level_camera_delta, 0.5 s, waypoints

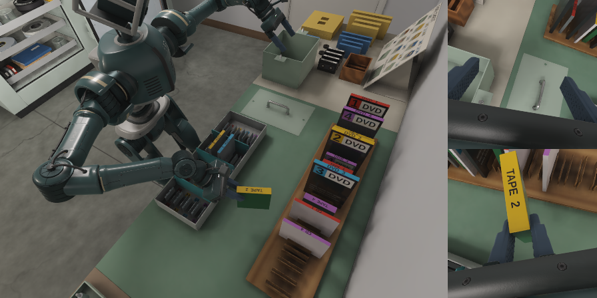R -1 719 377, 70 71 -7, -10 0 -100, 21. L 217 599 997, 63 71 -30, -43 0 -90, 110. Base. Camera 892, -6 79 61, 100 7 0

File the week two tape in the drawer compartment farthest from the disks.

R421499507500458500479 L500500500500500500500
